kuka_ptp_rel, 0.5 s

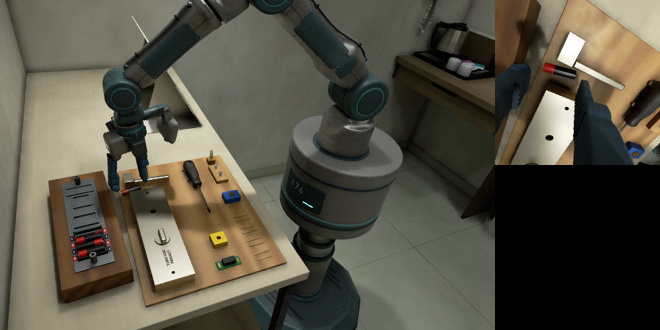R joints 20 44 88 -2 53 -105, 586 -210 59, -10 0 -99, -99 6 10, 60. Torso joints 164. Base. Camera 881 483 658, -56 -58 -59, -77 63 11

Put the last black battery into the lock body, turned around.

PTP_REL {A1 -0.02, A2 0.88, A3 0.10, A4 -0.03, A5 -0.96, A6 0.07}
